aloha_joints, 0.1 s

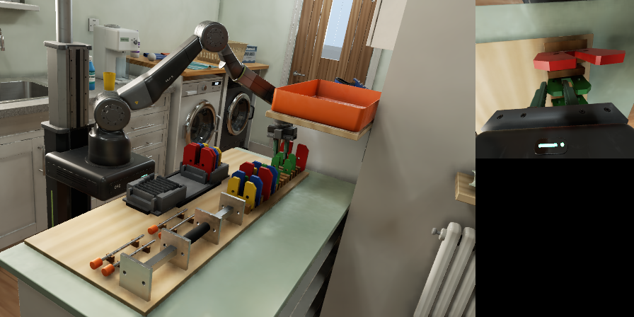R joints -51 56 60 -7 60 145, 533 455 81, 12 -1 -99, 99 0 12, 31. Torso joints 518. Base. Camera 1011 -914 573, -41 84 -35, 87 48 14
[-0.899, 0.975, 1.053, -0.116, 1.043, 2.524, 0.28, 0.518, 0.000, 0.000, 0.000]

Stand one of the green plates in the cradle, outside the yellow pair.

[-0.900, 0.973, 1.056, -0.116, 1.042, 2.526, 0.20, 0.517, 0.000, 0.000, 0.000]
